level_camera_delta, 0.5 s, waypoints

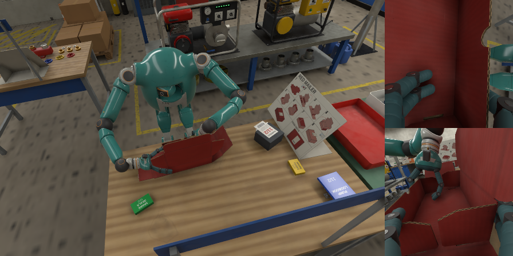R -211 945 650, 96 17 23, 21 15 -97, 126, tips 0 -77 144, 12 75 147, -12 74 147. L -68 982 776, -39 89 25, -24 -36 90, 48, tips 0 34 146, 12 -33 147, -12 -29 144. Base. Camera 1812, -6 73 68, 100 8 0

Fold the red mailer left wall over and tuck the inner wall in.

R499515499498500500492t500505502i500497501m500499501 L499519504504501502515t500498500m500467504 B500500500
